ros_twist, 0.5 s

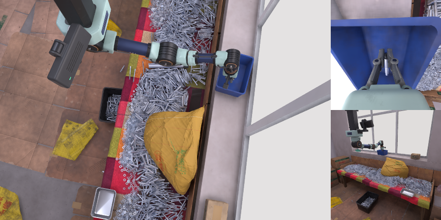R -4 691 399, 6 18 -98, -11 -98 -19, 7. Base. Camera 549 433 1835, -22 -4 -97, -18 98 0

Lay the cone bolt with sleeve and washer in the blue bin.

twist: {linear: {x: 0.003, y: 0.011, z: -0.051}, angular: {x: 0.00, y: 0.00, z: 0.00}}
gripper: {position: 0.000}
cmd_vel: {linear: {x: 0.000, y: 0.000}, angular: {z: 0.000}}
